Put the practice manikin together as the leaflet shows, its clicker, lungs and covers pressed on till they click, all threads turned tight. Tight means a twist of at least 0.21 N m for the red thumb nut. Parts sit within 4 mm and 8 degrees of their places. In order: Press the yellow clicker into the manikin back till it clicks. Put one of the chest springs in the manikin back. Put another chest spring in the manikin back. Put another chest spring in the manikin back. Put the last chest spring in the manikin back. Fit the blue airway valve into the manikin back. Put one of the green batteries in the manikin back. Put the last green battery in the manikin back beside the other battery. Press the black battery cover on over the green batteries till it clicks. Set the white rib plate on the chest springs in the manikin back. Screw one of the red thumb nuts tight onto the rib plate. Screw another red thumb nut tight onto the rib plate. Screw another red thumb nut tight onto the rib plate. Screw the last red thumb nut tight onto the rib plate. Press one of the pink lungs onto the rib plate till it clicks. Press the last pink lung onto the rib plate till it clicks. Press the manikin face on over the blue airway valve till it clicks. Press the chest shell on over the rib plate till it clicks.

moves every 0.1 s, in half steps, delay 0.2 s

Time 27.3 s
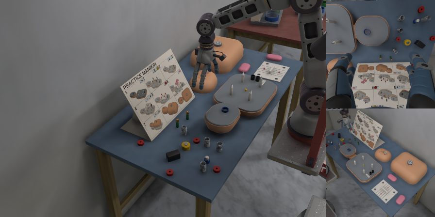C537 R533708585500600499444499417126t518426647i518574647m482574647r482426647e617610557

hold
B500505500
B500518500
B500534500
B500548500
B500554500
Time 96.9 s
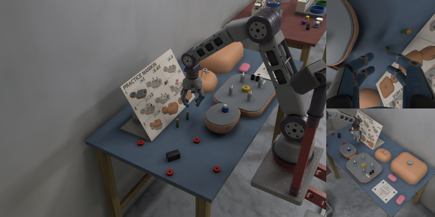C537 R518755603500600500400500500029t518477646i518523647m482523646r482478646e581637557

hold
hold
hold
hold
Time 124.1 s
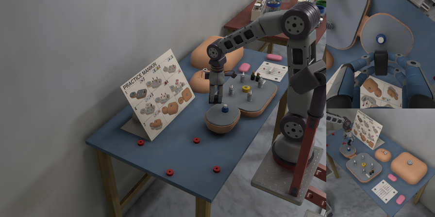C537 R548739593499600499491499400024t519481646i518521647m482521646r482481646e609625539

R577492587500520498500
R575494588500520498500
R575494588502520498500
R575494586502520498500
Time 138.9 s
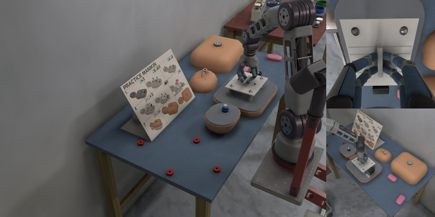C537 R594747640500600501418499557010t519486646i518512647m482512646r482486646e614630564

R436460427502500498500t500487501i500514501m500515501r500487501
R428484417505500497500t500488501i500514501m500514501r500487501
R425500414505500497500t500493501r500493501
R423508413505500497500m500504500
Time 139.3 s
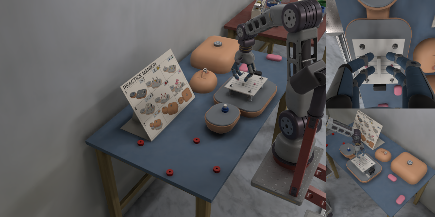C537 R584737629501600502418499557031t519476646i518523647m482523646r482476646e614627552

R423512413
R423514413504500499500
R425514414505500497500
R425514414
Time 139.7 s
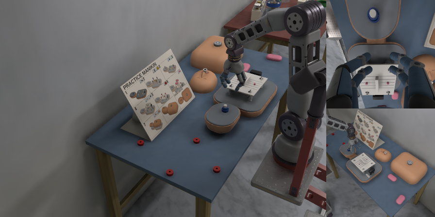C537 R569738611503600506418500557043t519471647i518529647m482529647r482471647e613625542

R424512416502500498500
R425514414504500499500
R423514413505500497500
R423514413503500497500
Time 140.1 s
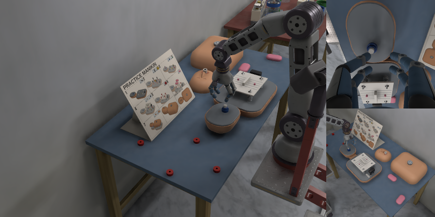C537 R553741594506599509418500557043t519471647i518529647m482529647r482471647e611625538

R424520416503500497500
R426526416504500499500
R427540421504500499500
R434554426502500498500
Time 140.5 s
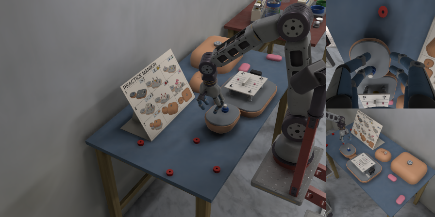C537 R538745576509599513418500557043t519471647i518529647m482529647r482471647e604626536

R447574441503498497500
R462582457
R476572476
R490552490
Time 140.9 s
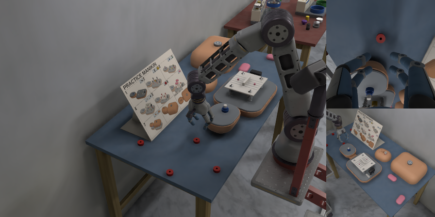C537 R526757562511598516417500556043t519471647i518529647m482529647r482471647e589629536

R498528498
hold
hold
hold
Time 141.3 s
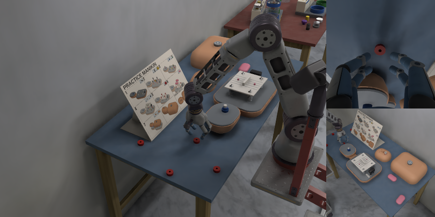C537 R524767560511598516417500556043t519471647i518529647m482529647r482471647e579634536

hold
R502480502t500504500i500496500m500496500r500504500
R505456505t500505500i500495500m500495500r500505500
R517432518t500505500i500495500m500495500r500505500
R528424533498502502500t500504499i500494499m500494499r500506499
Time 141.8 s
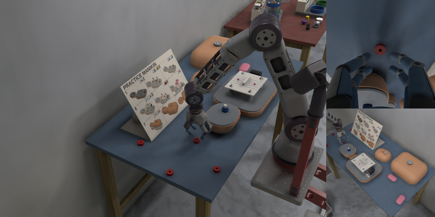C537 R524765560511598516417500556042t519471647i518529647m482528647r482472647e580633536

R544426551t500514496i500481494m500481494r500519494
R556440563495500503500t500503499i500496499m500496499r500504499
R566456572495500503500t500498501i500503501m500503501r500497501
R569470577495502503500
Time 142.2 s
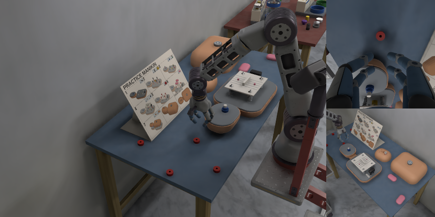C537 R529751566510598515418500557025t519479646i518520646m482520645r482480645e593628536

R570480581496502501500m500506502r500494502
R572486581496500501500
R572490581496500501500
R572490581497500503500
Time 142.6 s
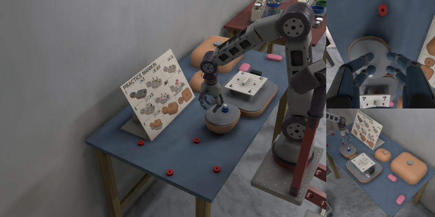C537 R543744582507599511418500557029t519478647i518522646m482522646r482478646e605625537

R570490581497502503500
R573488579498502502500
R570490581496500501500
R572490581496500501500
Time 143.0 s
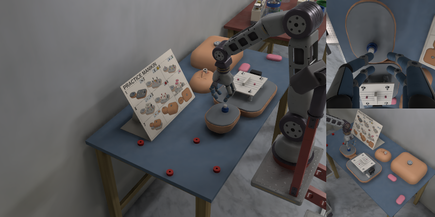C537 R557741598505600507418499557029t519477647i518523646m482522647r482478647e611625539

R572490581495500503500
R572490581495502503500
R570490581
R570492581498500502500
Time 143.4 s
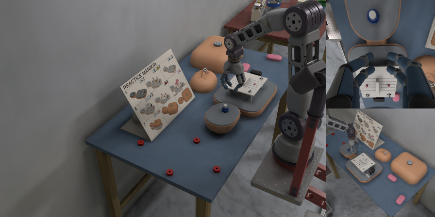C537 R572739615502600504418500557029t519477647i518523646m482522647r482478647e613625544

R569496579498500502500
R562502571
R546508553498500500500
R530512533
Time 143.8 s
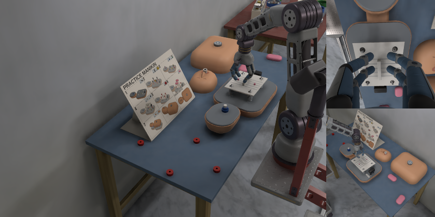C537 R586738631500600501419500558029t519477647i518523646m482522647r482478647e614627553

R515510518
hold
hold
R500502500
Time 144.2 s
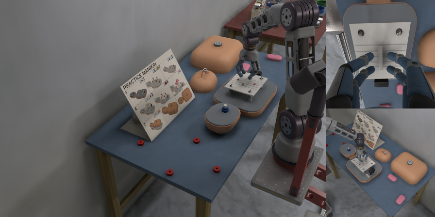C537 R594740639500600499418500558029t519477647i518523646m482522647r482478647e615629560

hold
hold
hold
R500518500
R500534500
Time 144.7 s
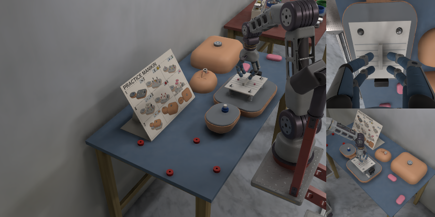C537 R594740640500600500419500558029t519477647i518523646m482522647r482478647e615629560

R498540500
R500530498
R500518500
hold
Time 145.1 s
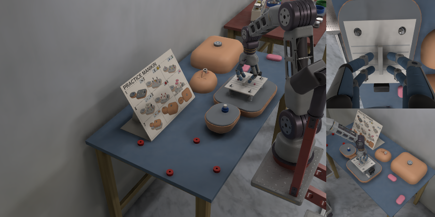C537 R593746639500600500419500558029t519477647i518523647m482522647r482478647e614630562

hold
R500500500
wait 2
R500502500t500504500i500497500m500496500r500504500
Rt500505500i500495500m500495500r500505500
R500502500t500505500m500495500r500505500
Rt500505500i500495500m500495500r500506500
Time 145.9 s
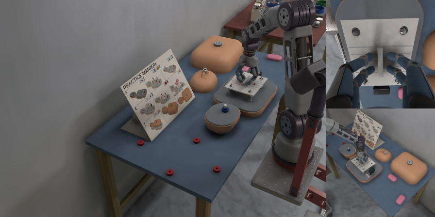C537 R594748639500600500419500558029t519478647i518522647m482522647r482478647e614630564

Rt500505500i500495500m500495500r500505500
Rt500505500i500495500m500495500r500506500
Rt500505500i500495500m500495500r500506500
Rt500505500i500495500m500495500r500506500
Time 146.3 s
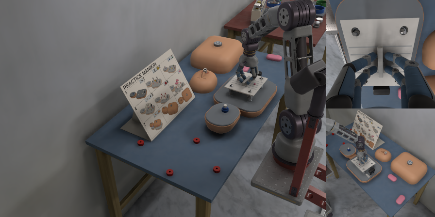C537 R594748639500600500419500558016t519485647i518517647m482516647r482485647e614630564

Rt499500500i500498500m500499500r500501500
Rt500511495i500483492m500483492r500517492
Rt500522488i500468481m500468481r500532480
Rt500530481i500459471m500458470r500542469
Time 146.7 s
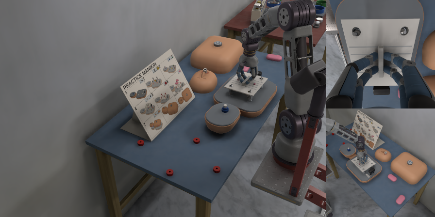C537 R594748639500600500419500558009t519488647i518514647m482513648r482488648e614630564

Ri500461473m500460472r500541471
R500498500
R502496502t500527483r500540472
R503496505
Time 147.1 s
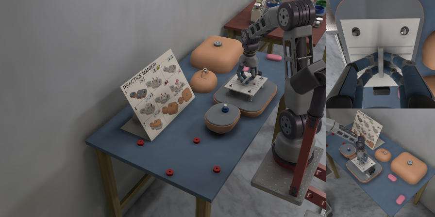C537 R594748639500600500419500558005t519490646i518512646m482511646r482490646e614630564

R503500503
hold
R500504500
R500506500
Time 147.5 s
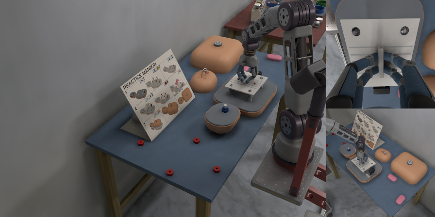C537 R594748640500600500419500558005t519490645i518512646m482511646r482490646e614630564

R500508500
R500508500
hold
hold
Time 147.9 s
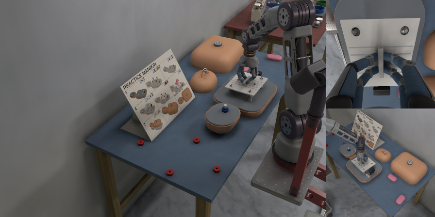C537 R594749640500600500418500558005t519490645i518511646m482511646r482490646e614631565

hold
Rt500521488i500469482m500468481r500531481
Rt500508496i500488495m500488495r500512495
Rt500499500i500500501m500500501r500500501
Ri500501500m500501500r500499500
R500502500
Rt500500499i500501499m500500499r500500499
Rt500498499i500502499m500502499r500498499
Rt500493500i500507500m500507500r500492500
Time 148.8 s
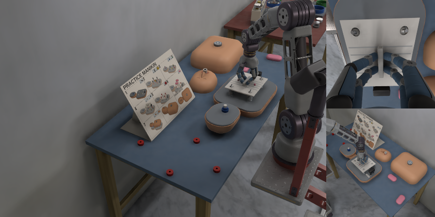C537 R594749640500600500419500558010t519488646i518513646m482513646r482487647e614631565

Rt500487501i500511501m500512500r500487500
Rt500487501i500513501m500513500r500487500
Rt500490500i500510500m500510500r500490500
Rt500495500i500506500
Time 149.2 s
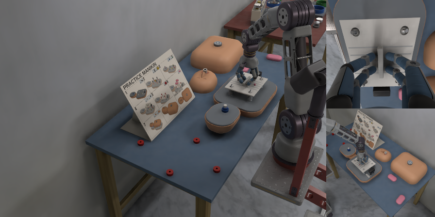C537 R594750640500600500419500558026t519478646i518521646m482521646r482479646e613631565

hold
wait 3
R500498500
hold
R500496500
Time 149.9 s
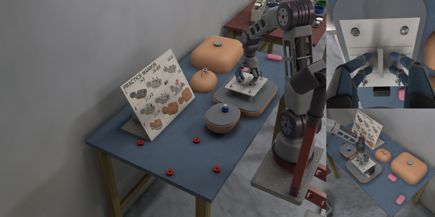C537 R594750640500600500419500558041t519471646i518528646m482529646r482472646e613631565

R497480497
R490462488
R467462462
R444474437502500498500
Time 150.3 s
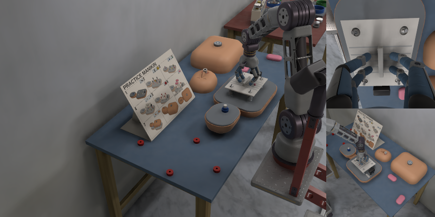C537 R594748640500600500419500558041t519471646i518528646m482529646r482472646e614630564

R428486419
R425492414504500499500
R423498413505500497500
R423500413505500497500
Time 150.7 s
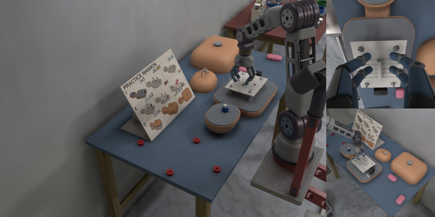C537 R584742629501600501419500558041t519471646i518528646m482529646r482472646e613627553

R424502416505498497500
R425500414504498499500
R425500414504500499500
R423500413504500499500
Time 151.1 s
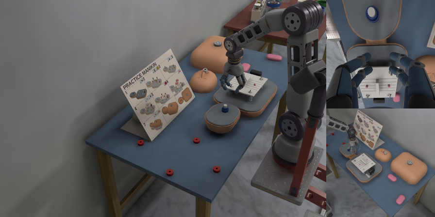C537 R569742611504600505418500558041t519471646i518528646m482529646r482472646e612625543

R423502413503500497500
R422500415503498497500
R424502416505498497500
R424504416
